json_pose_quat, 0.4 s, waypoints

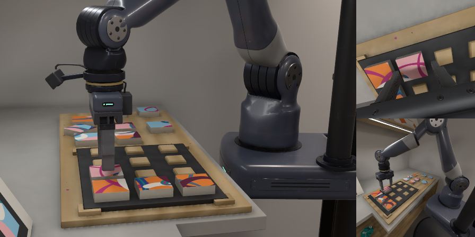R 420 332 60, -1 0 -100, 21 -98 -1, 64. Camera 323 1143 338, -3 -97 -25, -100 3 2
{"arm": {"position": [0.420, 0.332, 0.060], "rotation": [0.003, -0.994, -0.105, 0.003], "gripper": 0.064}}

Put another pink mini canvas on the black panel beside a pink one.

{"arm": {"position": [0.410, 0.195, 0.073], "rotation": [0.000, -0.993, -0.117, 0.001], "gripper": 0.067}}
